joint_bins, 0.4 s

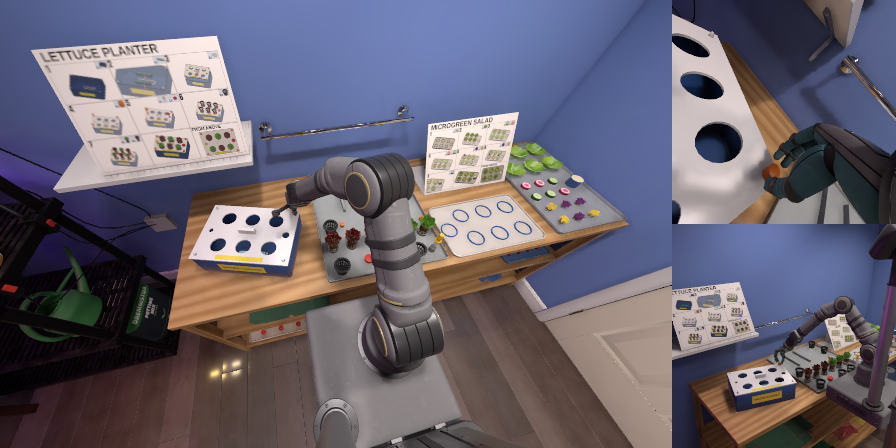R joints -2 37 22 103 -81 17 82, 550 175 880, 1 1 -100, 99 14 1, 23, tips 13 22 104, 21 57 106, 5 57 106. Torso joints 559. Base. Head -13 55. Camera 10 143 1521, 56 -13 -82, -23 -97 0

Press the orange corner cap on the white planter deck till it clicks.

132 127 133 127 139 131 115 15 128 135 128 128 117 127 128 120 127 128 128 128 128 128 128
